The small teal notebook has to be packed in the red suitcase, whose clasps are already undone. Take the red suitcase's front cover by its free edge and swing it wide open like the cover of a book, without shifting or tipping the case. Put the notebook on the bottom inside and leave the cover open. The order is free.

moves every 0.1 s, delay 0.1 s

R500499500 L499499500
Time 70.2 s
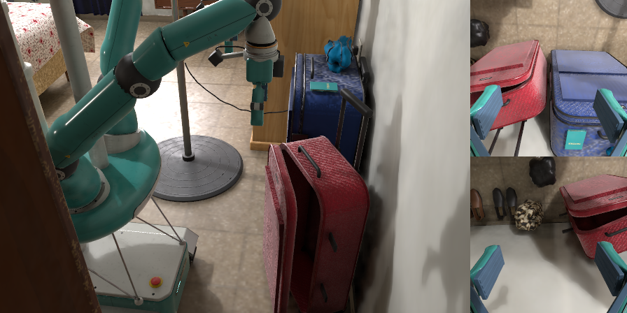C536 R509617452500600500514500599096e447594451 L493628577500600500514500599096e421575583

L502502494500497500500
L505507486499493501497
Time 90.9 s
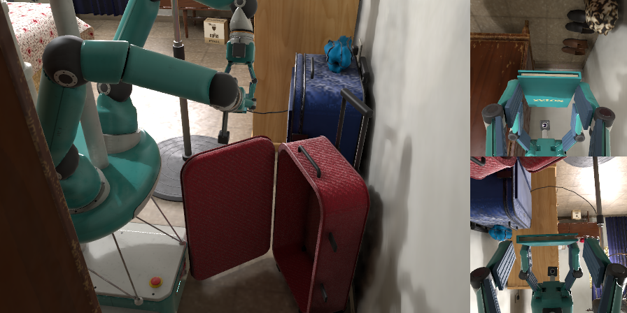C536 R496634492512558580401500514075e421579435 L498634506492585447599500485059e438578568

R500498499500500500471
hold
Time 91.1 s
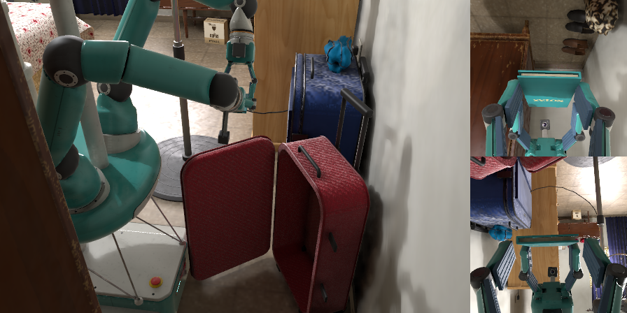C536 R496634492512558580401500514075e421579435 L498634506492585447599500485059e438578568

R499499500
hold
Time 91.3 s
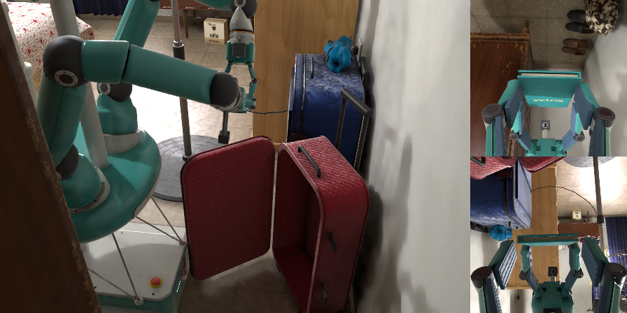C536 R496634491512558580401500514068e421579435 L498634506492585447599500485059e438578568

hold
hold
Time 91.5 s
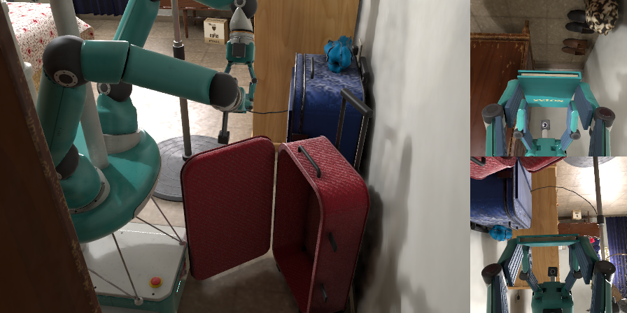C536 R496634491512558580401500514059e421579435 L498634506492585448599500485059e438578568

hold
hold
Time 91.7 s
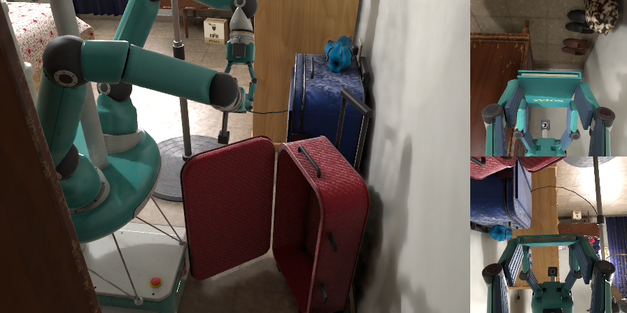C536 R496634491512558580401500514059e421579435 L498634506492585448599500485059e438578568

L499499500500500500517
hold
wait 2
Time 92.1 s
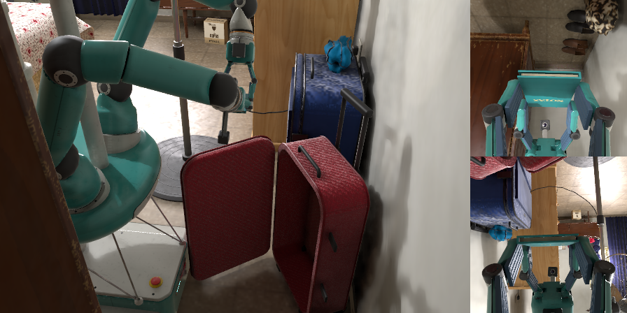C536 R496634491512558580401500514059e421579435 L498634506492585448599500485059e438578568

hold
hold
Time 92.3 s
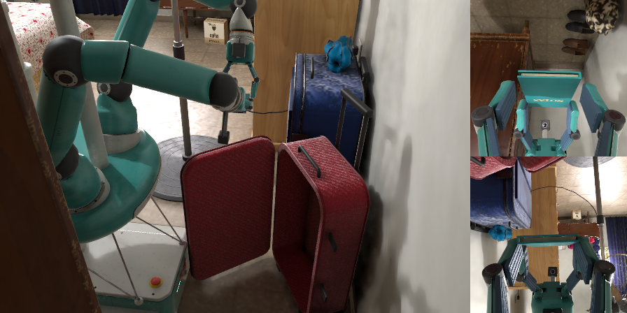C536 R496634491512558580401500514059e421579435 L498634506492585448599500485076e438578568

R502505502500503500500 L500494504
R505515505500507500500 L501485512
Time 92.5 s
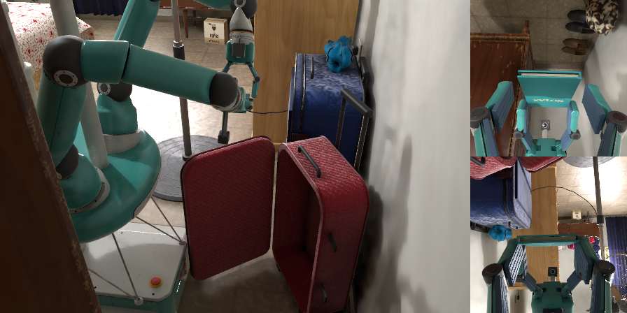C536 R496634491512558580401500514059e421579435 L498634506492585448599500485076e438578568

R508526508500511500500 L501476521
R510535510500515500500 L499469529
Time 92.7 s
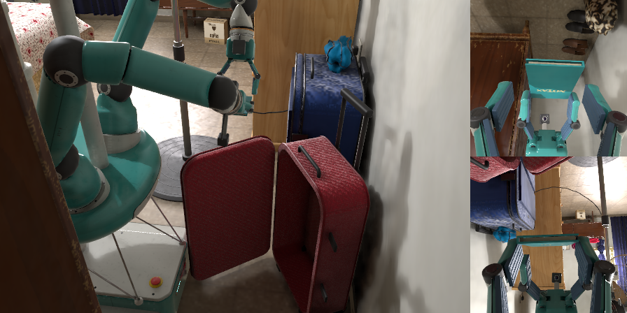C536 R497637493516558580402500519059e421579435 L498631508492585447599500485076e437577569

R511540510496516501500 L497466533
R511542510491514504500 L496465534
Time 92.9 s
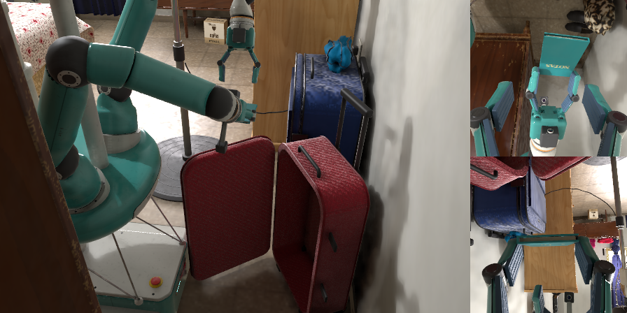C536 R499645495524558578405500530059e422580435 L498625515492585447599500485076e435577572

R512543511488512506500 L496469530
R512544511488512505500 L497476523
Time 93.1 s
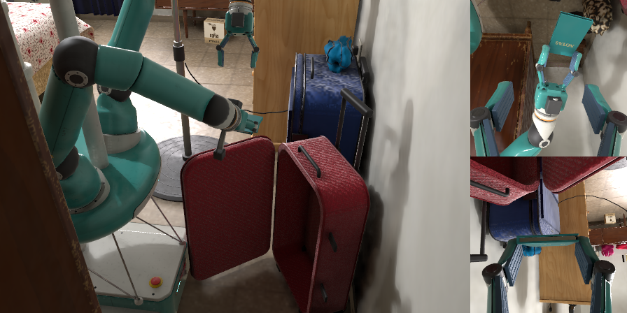C536 R502655497530564571408499540059e425581437 L497617522493585447599500485076e433576574

R512544511489512504500 L497485514
R512544511490511502500 L498493506
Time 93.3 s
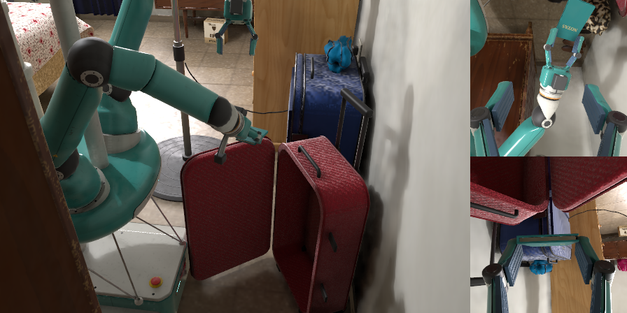C536 R505665500533571562412499548059e430583441 L496612528493585447599500485076e432576575

R513545511491511501500
R513547509492511500500
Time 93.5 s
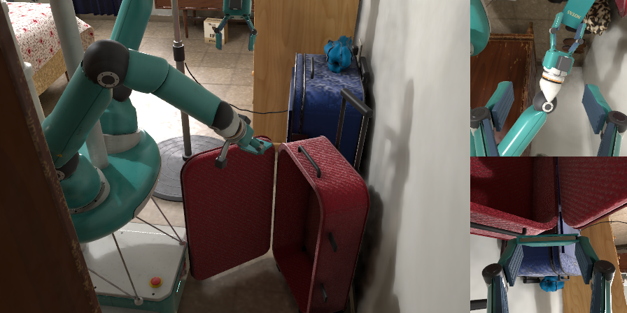C536 R507675502536576553416501555059e436586446 L496610529493585447599500485076e432576575

R513547508493512499500
R513547507495512498500
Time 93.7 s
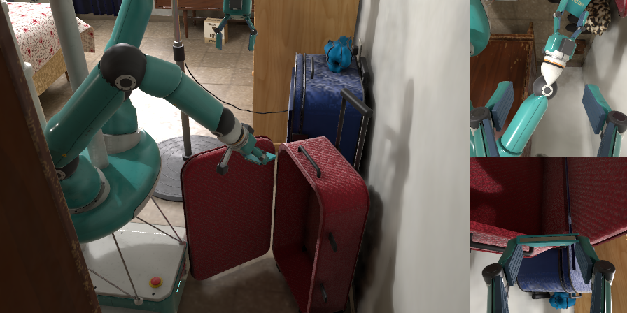C536 R510686504540580545421504561059e443590450 L496610529492585447599500485076e432576575

R513548506497512497500
R513549504499512496500
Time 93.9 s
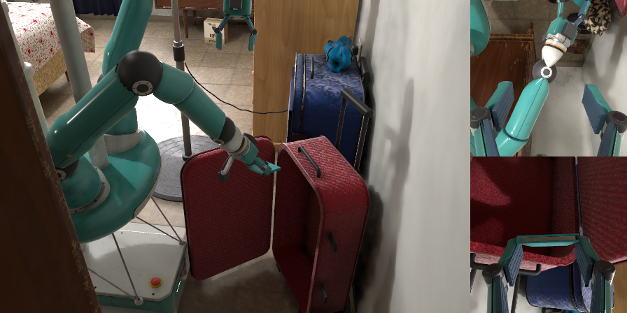C536 R513697506545581538427508568059e449596455 L496610529492585448599500485076e432576575

R513548503501512495500
R512548502503512494500
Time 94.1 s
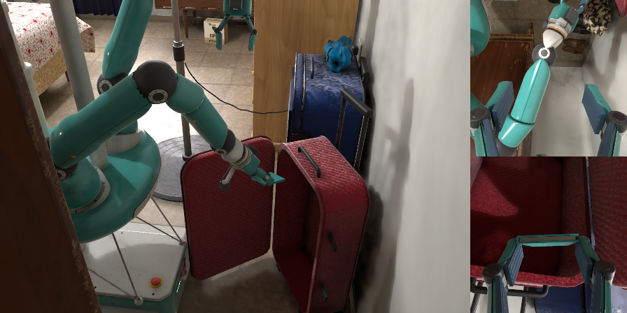C536 R516708507550580533434510574059e455603459 L496610529492585448599500485076e432576575

R512549501505512493500
R513549500507513493500
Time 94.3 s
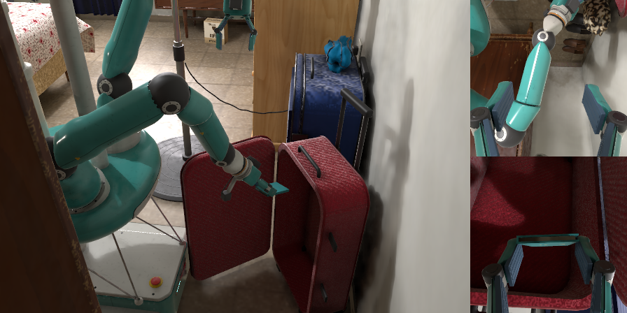C536 R519719507556577530441511580059e461612463 L496610529492585448599500485076e432576575

R512548499509513493500
R512546499510512491500
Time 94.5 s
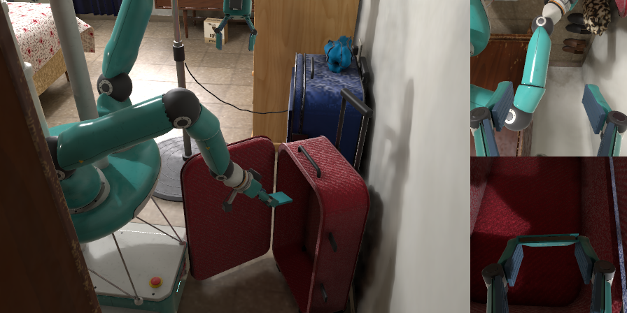C536 R522730508563573528450510586059e466624465 L496610529492585448599500485076e432576575

R510540499510511491500
R507530499509508493500
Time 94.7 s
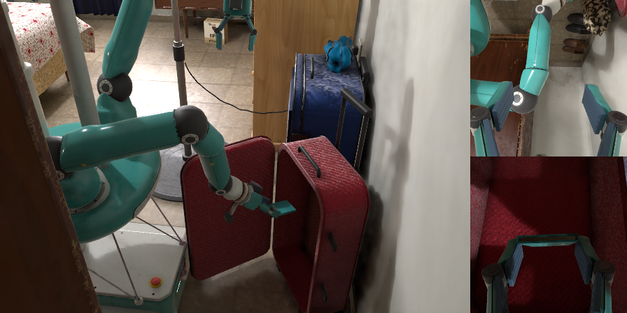C536 R525741508569567527458506591059e469636466 L496610529492585448599500485076e432576575

R505518499506505496500
R502507499503502498500
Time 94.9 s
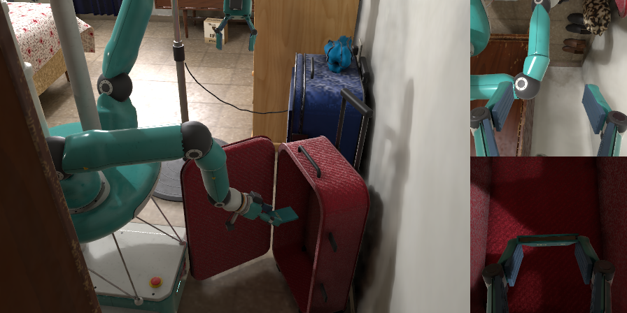C536 R526748508575561527465502594059e470646467 L496610529492585448599500485076e432576575

hold
hold
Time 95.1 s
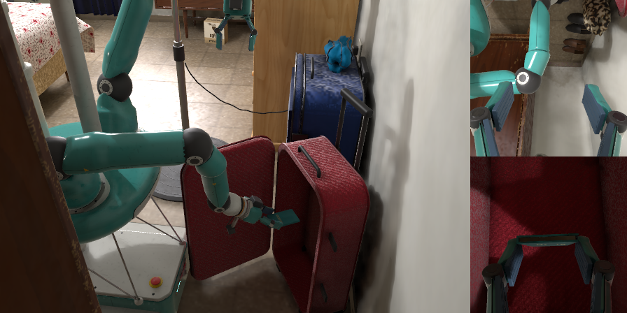C536 R527750507576559527466500594059e470649467 L496610529492585448599500485076e432576575

hold
hold
hold
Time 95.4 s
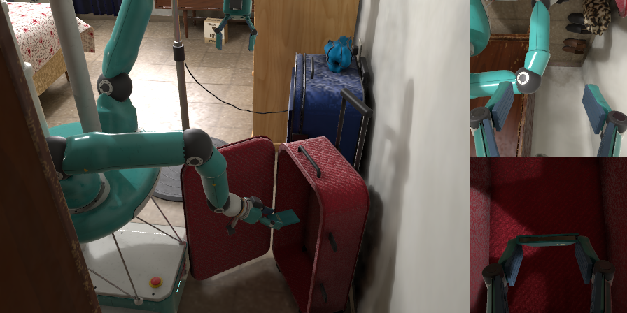C536 R527750507576559527466500594059e470649466 L496610529492585448599500485076e432576575

R501498500
hold
hold
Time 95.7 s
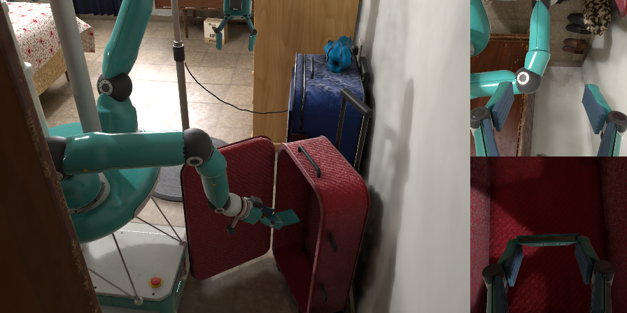C536 R527750507576559527466500594059e470649466 L496610529492585448599500485076e432576575

hold
R500500500 L500500500
R500503500e500505501 L500503500e501504500
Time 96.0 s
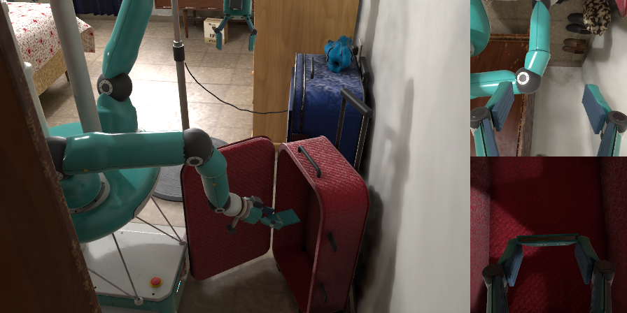C536 R527750507576559527466500594059e470649466 L496610529492585448599500485076e432576575

R500507500e500509501 L499507500e500509500
R499511500e500513501 L499511500e500513500
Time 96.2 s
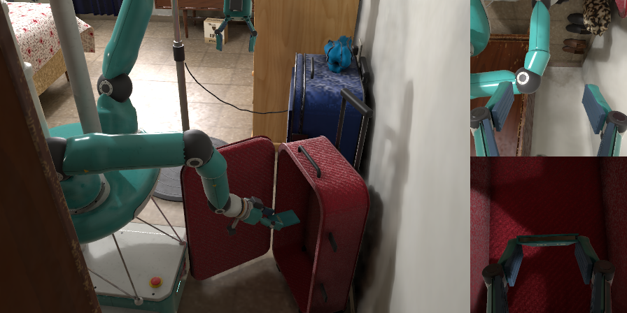C536 R527752507576559527466500594059e470650466 L496612529492585448599500485076e432577575

R499514500e500516501 L499514500e500517500
R500518500e500520501 L500519500e500520500
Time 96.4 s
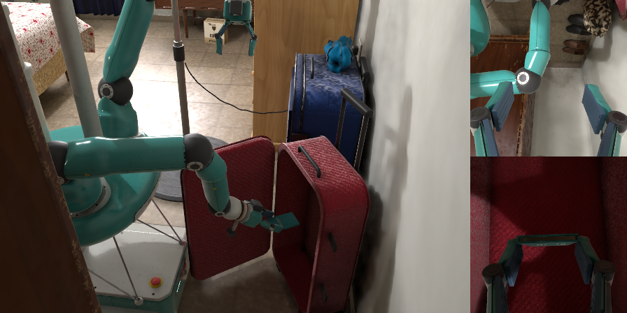C536 R527755507576559527466500594059e470653466 L496615529492585448599500485076e432580575

R500522500e500524501 L500522500e500521501
R500524500e500526501 L499524500e499520501
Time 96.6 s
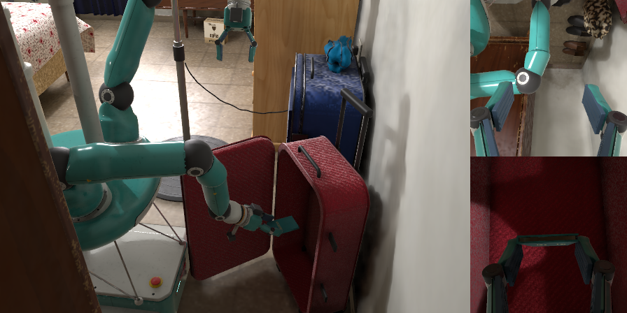C536 R527759507576559527466500594059e470657466 L496620529492585448599500485076e432584575

R500523500e500525501 L499522501e499520501
R499520500e500522501 L499519501e500520500
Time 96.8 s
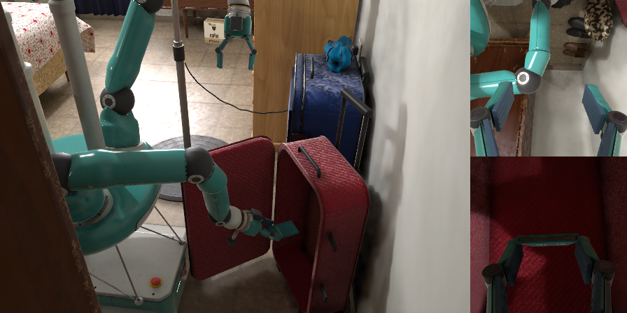C536 R527765507576559527466500594059e470663467 L496626529492585447599500485076e432589576

R499518500e500520501 L499519500e500520500
R500518500e500520501 L499519500e500520500
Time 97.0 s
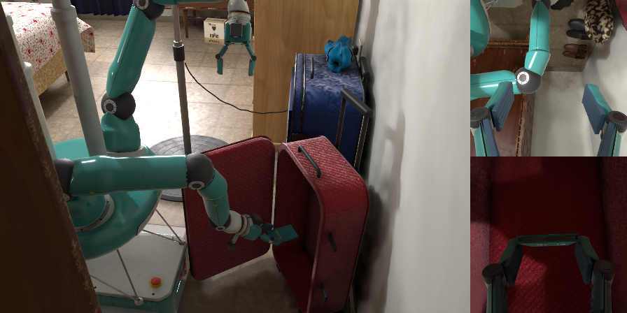C536 R527770507576559527466500594059e470668467 L496630529492585447599500485076e432593576

R500518500e500520501 L500518500e501520499
R499519500e500520501 L500518500e501520500
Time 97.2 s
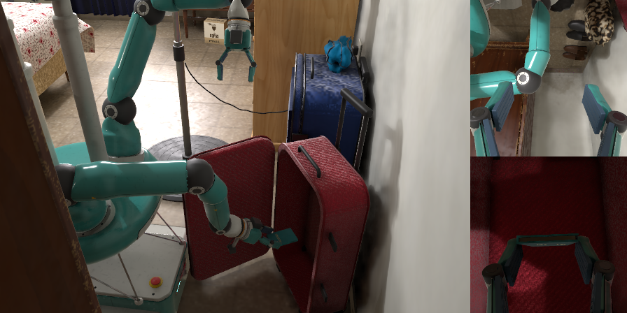C536 R527774507576559527466500594059e470672467 L496635529492585447599500485076e431598576

R500518500e500520501 L499518500e500520500
R500519500e500521501 L499519500e500520500
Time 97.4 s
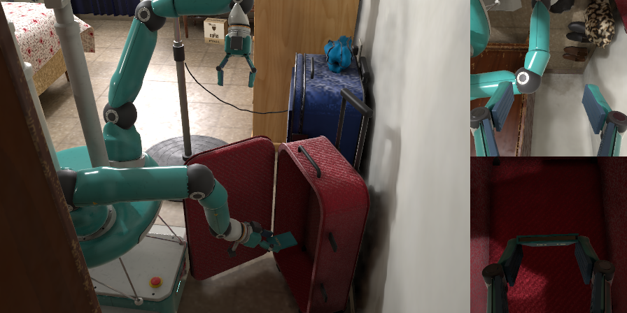C536 R527779507576559527466500594059e470677467 L496639529492585447599500485076e432602576

R500518500e500520501 L499519500e500520500
R499518500e500519501 L499518500e501520500
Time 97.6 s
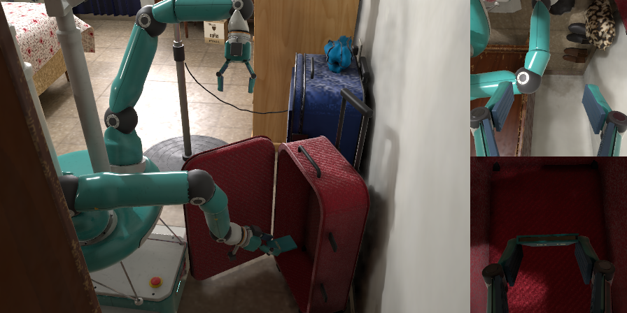C536 R527783507576559527466500594059e470681467 L496644529492585447599500485076e432607576

R500518500e500520501 L499518500e500520500
R500518500e500520501 L500518500e501520500
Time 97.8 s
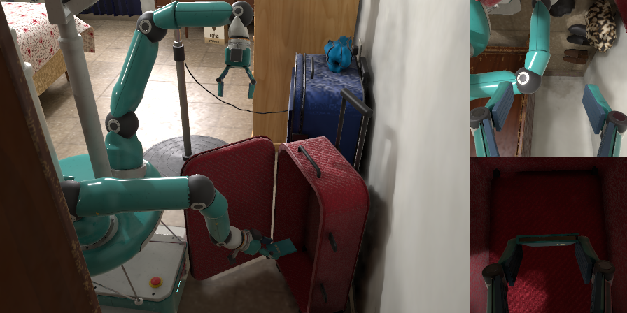C536 R527788507576559527466500594059e470686467 L496648529492585447599500485076e432611576

R500519500e500521501 L500519500e501520500
R500518500e500520501 L499518500e500520500
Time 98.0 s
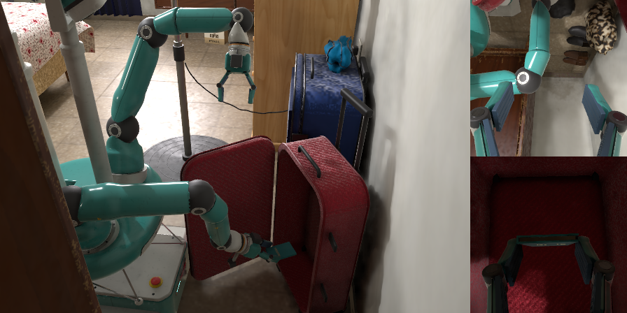C536 R527792507576559527466500594059e470690467 L496652529492585447599500485076e432616576

R499518500e500520501 L499519500e500520500
R499518500e500520501 L500519500e500520500
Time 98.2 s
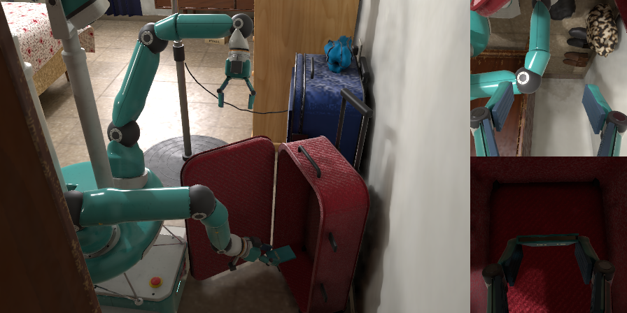C536 R527797507576559527466500594059e470695467 L496657529492585447599500485076e432620576

R500519500e500521501 L500519500e501520500
R500518500e500520501 L499518500e500520500
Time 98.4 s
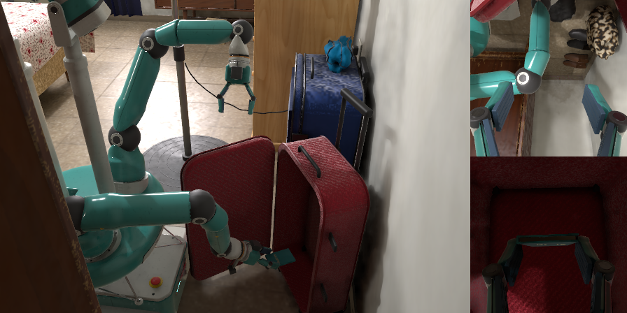C536 R527801507576559527466500594059e470699467 L496661529492585447599500485076e432624576

R500518500e500520501 L499518500e500520500
R500518500e500520501 L499518500e500520500
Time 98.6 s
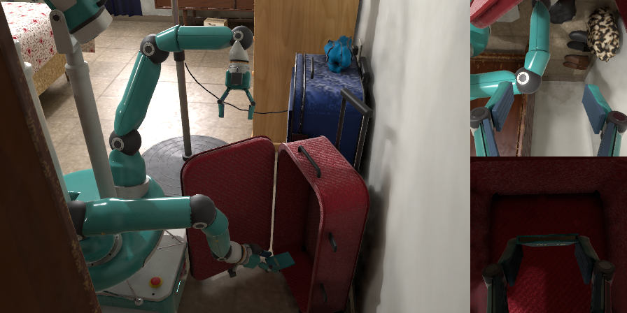C536 R527805507576559527466500594059e470704467 L496666529492585447599500485076e432629576

R500519500e500521501 L500518500e501520500
R500519500e500520501 L500519500e501520500
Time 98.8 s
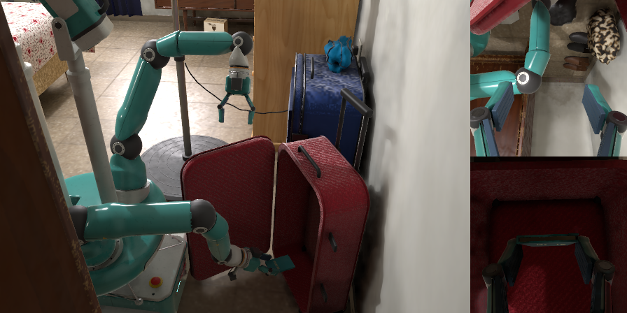C536 R527810507576559527466500594059e470708467 L496670529492585447599500485076e432633576

R500518500e500520501 L500518500e500520500
R500516500e500517501 L499516500e501520500
